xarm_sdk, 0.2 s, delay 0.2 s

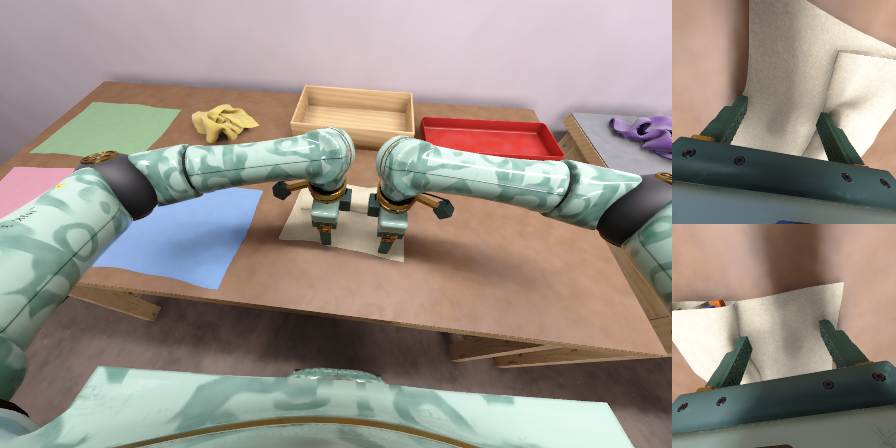R 454 -86 17, 6 -1 -100, -100 7 -6, 82. L 468 38 17, 6 0 -100, 100 -6 6, 83. Base. Camera 168 4 480, 54 3 -84, 6 -100 0
right.set_servo_cartesian([453.8, -86.1, 16.7, -176.4, -0.2, -94.1])
right.set_gripper_position(636)
left.set_servo_cartesian([467.9, 37.6, 16.5, 176.6, -0.2, 86.5])
left.set_gripper_position(644)
base.move(0.0, 0.0, 0.0)

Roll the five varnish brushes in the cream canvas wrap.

right.set_servo_cartesian([450.9, -86.3, 13.1, -175.9, -0.6, -94.1])
right.set_gripper_position(581)
left.set_servo_cartesian([465.8, 38.6, 22.6, 176.2, -0.3, 86.5])
left.set_gripper_position(583)
base.move(0.1, 0.0, 0.0)
